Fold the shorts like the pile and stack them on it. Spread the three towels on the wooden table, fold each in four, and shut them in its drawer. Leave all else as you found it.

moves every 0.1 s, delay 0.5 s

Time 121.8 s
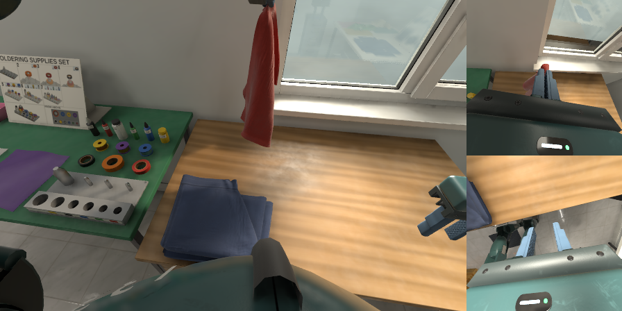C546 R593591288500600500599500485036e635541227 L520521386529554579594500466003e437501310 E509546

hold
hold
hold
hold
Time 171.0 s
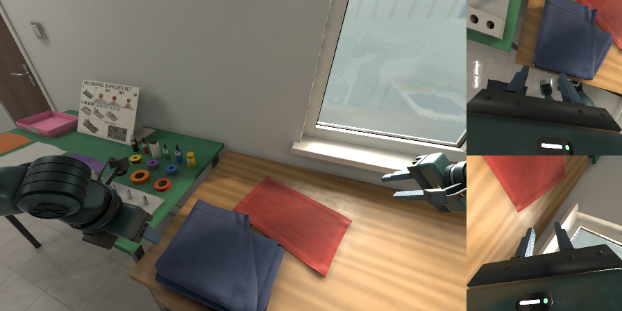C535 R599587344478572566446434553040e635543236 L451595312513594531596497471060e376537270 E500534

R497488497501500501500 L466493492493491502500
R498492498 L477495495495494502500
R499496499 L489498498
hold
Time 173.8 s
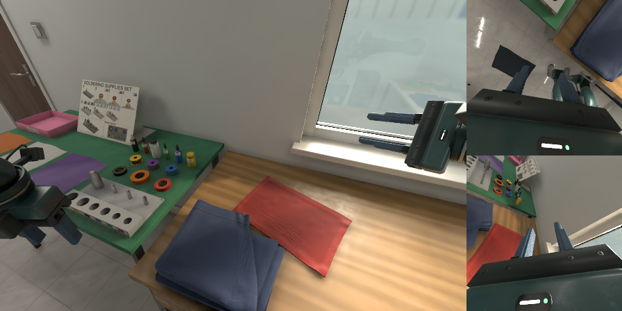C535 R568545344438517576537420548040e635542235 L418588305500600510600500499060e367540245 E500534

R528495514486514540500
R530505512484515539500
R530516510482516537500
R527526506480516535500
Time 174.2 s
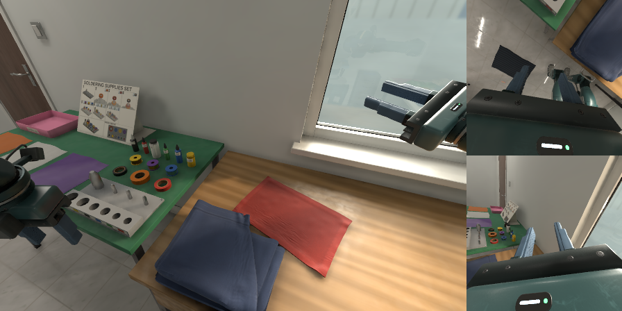C535 R571528349449488585582462544040e635542237 L418588305500600510600500499060e367540245 E500534

R523535502478516533500
R519542496476516531500
R513547490475516529500
R507549484474515526500
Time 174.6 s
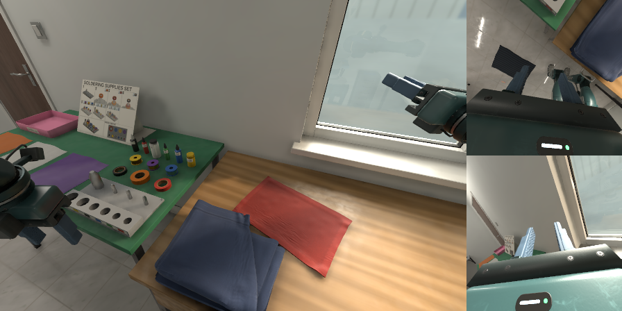C535 R583526355477485596593526526040e635543239 L418588305500600510600500499060e367540245 E500534

R501549478473514523500e499498505
R497547472472513520500
R493545467472512517500
R490540464473510515500
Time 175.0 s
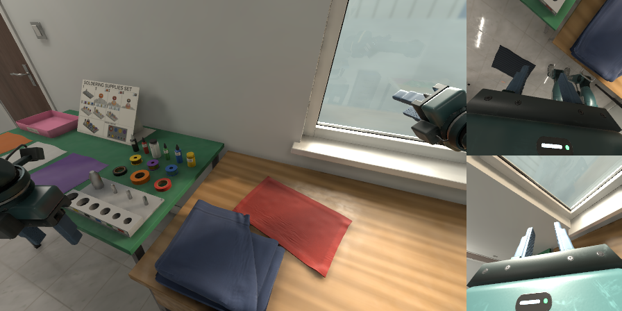C535 R593540356503513599569572489040e635544241 L418588305500600510600500499060e367540245 E500534

R489534462474509512500
R489528460475508510500
R488523461476506508500
R489518463478504506500
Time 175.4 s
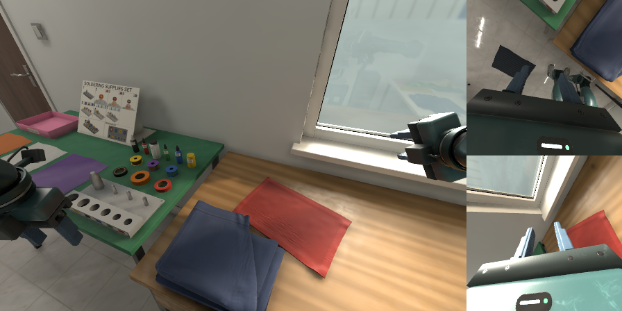C535 R594563347511554583533577446040e635545242 L418589305500600510600500499060e367540245 E500534

R490513465481503505500
R491509468483503504500
R493506473485502503500
R495504478488502502500
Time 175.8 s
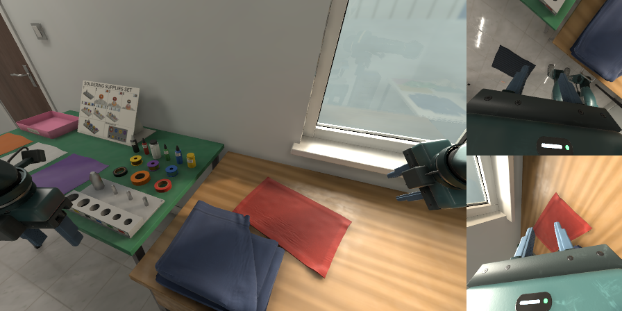C535 R590579330507584554510553416040e634545244 L418589305500600510600500499060e367540245 E500534

R496503482490501502500
R497502487493500501500
R499501493496500500500
R499500497498500500500
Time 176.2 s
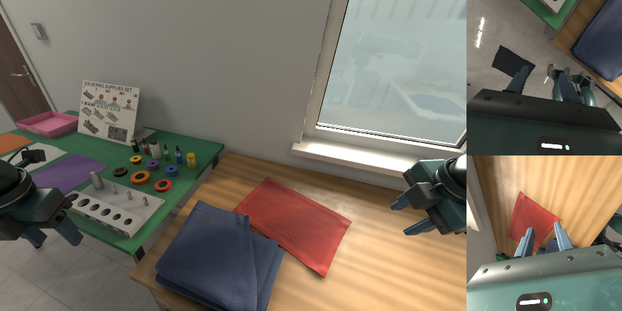C535 R585585314502596527502527404040e634546245 L418589305500600510600500499060e367540245 E500534

hold
hold
hold
hold
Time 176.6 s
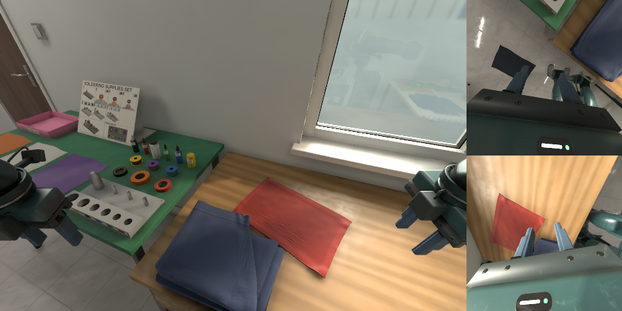C535 R583586306500599512500512401040e634546246 L418589305500600510600500499060e367540245 E500534

B499498497
B498496494
B497494491
B496492488
B496491485
B495489482
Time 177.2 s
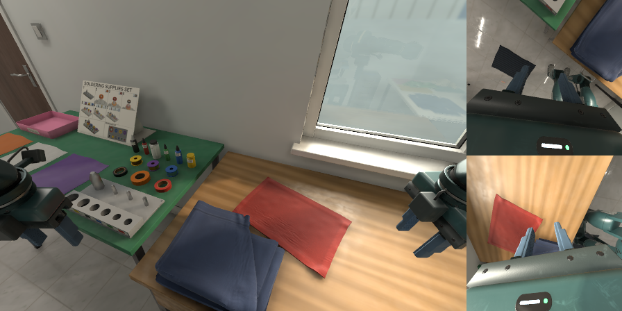C535 R583586305500599510500510401040e634546246 L418589305500600510600500499060e367540245 E500534

B493487480
B492485477
B492483475
B491482472
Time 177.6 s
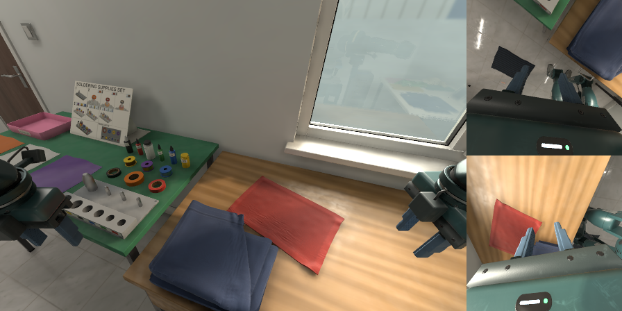C535 R583586305500599510500510401040e634546246 L418589305500600510600500499060e367540245 E500534

B490481469
B490479467
B489477465
B488476463
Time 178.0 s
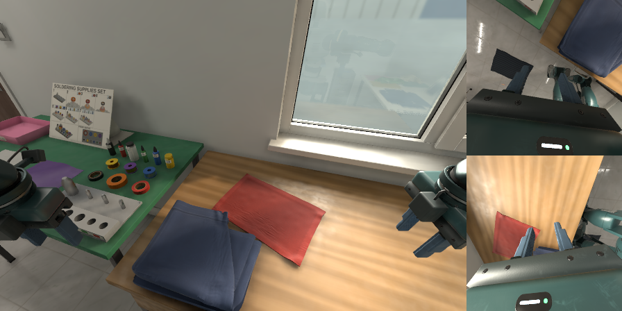C535 R583586305500599510500510401040e634546246 L418589305500600510600500499060e367540245 E500534

B486474460
B486473458
B485472456
B485471454
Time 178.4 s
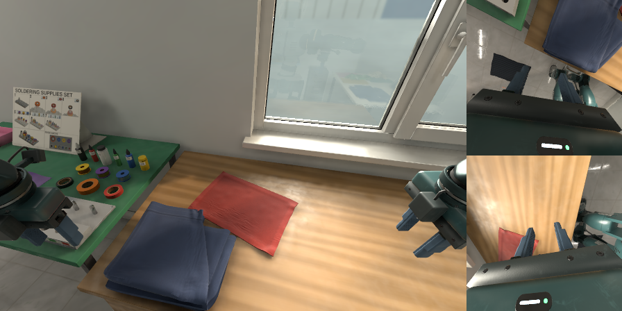C535 R583586305500599510500510401040e634546246 L418589305500600510600500499060e367540245 E500534

L500500500 B484469452
B483468450
B483467448
B482466447
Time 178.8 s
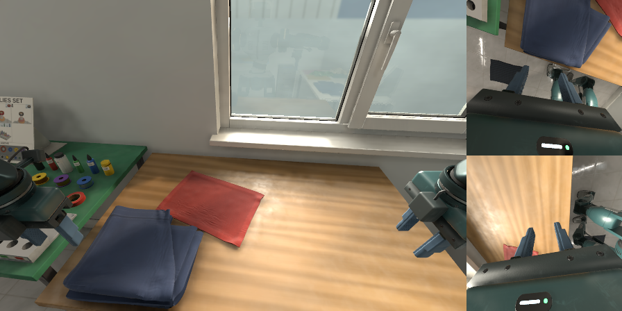C535 R583586305500599510500510401040e634546246 L418589305500600510600500499060e367540245 E500534

B482466446
B481465445
B481464443
B480463442
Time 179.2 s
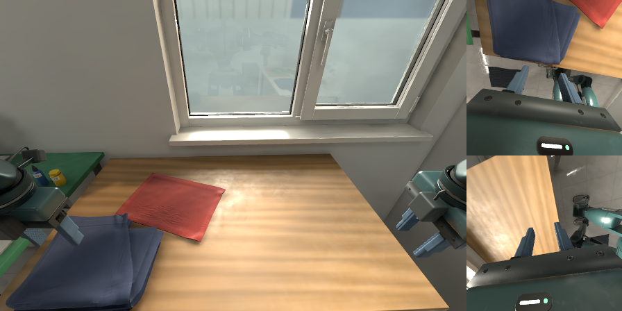C535 R583586305500599510500510401040e634546246 L418589305500600510600500499060e367540245 E500534

B480463441
B480463441
B480462440
B480461440
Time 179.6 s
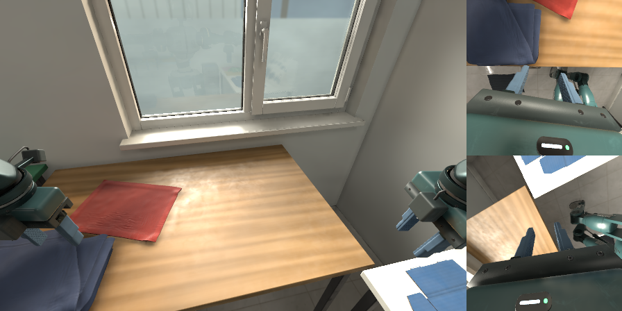C535 R583586305500599510500510401040e634546246 L418589305500600510600500499060e367540245 E500534

B479461439
B479461439
B479461439
B479462439
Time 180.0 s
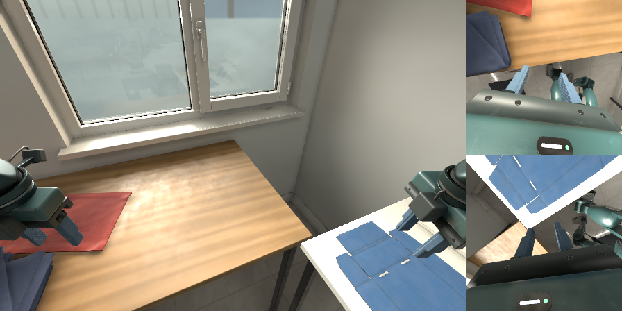C535 R583586305500599510500510401040e634546246 L418589305500600510600500499060e367540245 E500534

B479462439
B479461439
B480461439
B480462440
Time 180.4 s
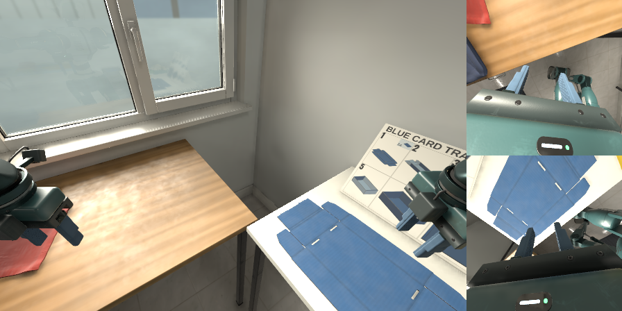C535 R583586305500599510500510401040e634546246 L418589305500600510600500499060e367540245 E500534

B480463441
B480463442
B480464443
B481464444
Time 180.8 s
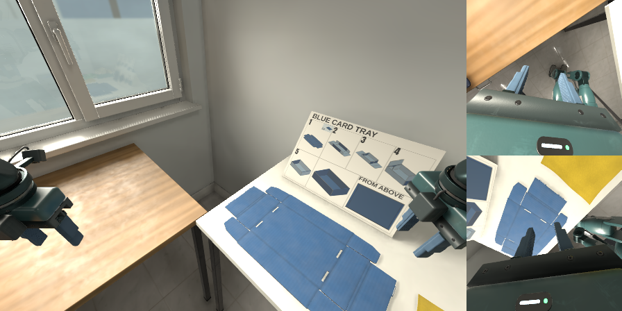C535 R583586305500599510500510401040e634546246 L418589305500600510600500499060e367540245 E500534

B482465445
B482466446
B482467448
B483468449
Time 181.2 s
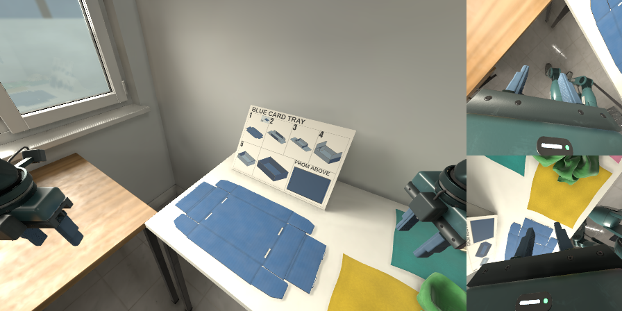C535 R583586305500599510500510401040e634546246 L418589305500600510600500499060e367540245 E500534

B484469451
B484470453
B485471455
B486472456
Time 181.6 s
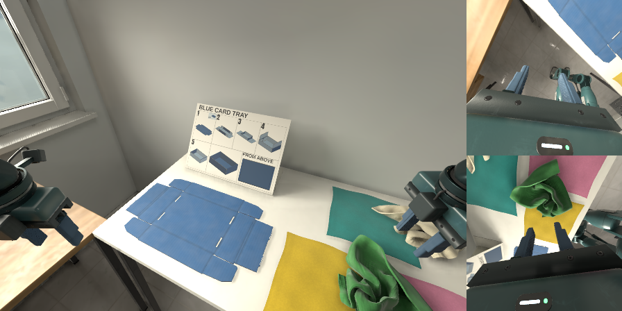C535 R583586305500599510500510401040e634546246 L418589305500600510600500499060e367540245 E500534

B487473458
B487475461
B488476464
B489478466
